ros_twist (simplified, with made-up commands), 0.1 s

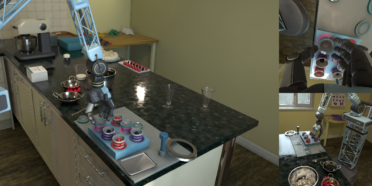R 590 -146 115, 4 -1 -100, 100 -9 4, 52, tips 0 -36 175, 30 34 177, 0 39 177, -30 33 177. Camera -228 -998 782, 73 55 -41, 61 -79 5

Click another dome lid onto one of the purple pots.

twist: {linear: {x: 0.007, y: 0.028, z: 0.088}, angular: {x: 0.00, y: 0.00, z: 0.00}}
gripper: {position: 0.060}
thumb: {thumb_x: 0.000, thumb_y: -0.017, thumb_z: 0.001}
index: {index_x: 0.000, index_y: 0.000, index_z: 0.000}
middle: {middle_x: 0.000, middle_y: 0.000, middle_z: 0.000}
ring: {ring_x: 0.000, ring_y: 0.010, ring_z: 0.002}
